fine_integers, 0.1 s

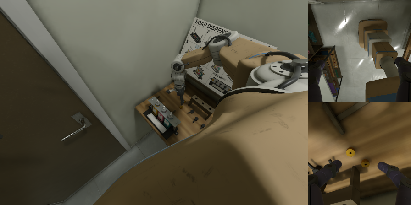R 323 -499 938, -11 -18 -98, 87 -49 -1, 67, tips 0 -42 146, 0 42 147. L 338 232 1361, -19 0 -98, 0 -100 0, 126, tips 0 75 146, 0 -74 147. Base. Head -40 55. Camera 76 -46 1584, 43 -37 -82, -64 -77 0
32295,-49946,93822,26157,15221,-2883,6676,0,-4178,14635,0,4158,14650,33784,23199,136129,31270,27,-2942,12610,0,7455,14602,0,-7403,14656,0,0,0,-6972,9587

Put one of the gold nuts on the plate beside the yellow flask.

31734,-50245,93947,26163,15205,-2833,6685,0,-4192,14636,0,4126,14648,33079,22912,136405,31290,14,-2868,12610,0,7455,14602,0,-7403,14656,-28,-4,1,-6972,9586
